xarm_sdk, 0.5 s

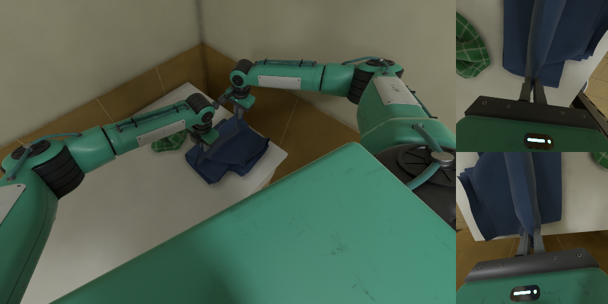R 614 -355 940, 3 2 -100, 92 39 4, 8. L 535 -161 940, 4 2 -100, -92 -39 -4, 7. Base. Head -29 57. Camera 118 -36 1575, 47 -26 -84, -48 -88 0
right.set_servo_cartesian([614.4, -354.7, 940.0, 177.9, -0.1, 113.1])
right.set_gripper_position(63)
left.set_servo_cartesian([534.8, -160.7, 939.9, -177.7, 0.0, -66.9])
left.set_gripper_position(54)
base.move(0.0, 0.0, 0.0)
head.move(-28.5, 57.4)

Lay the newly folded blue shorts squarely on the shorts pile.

right.set_servo_cartesian([642.5, -342.0, 913.0, 182.7, 0.2, 113.1])
right.set_gripper_position(45)
left.set_servo_cartesian([562.0, -148.4, 913.0, -182.8, -0.1, -66.9])
left.set_gripper_position(39)
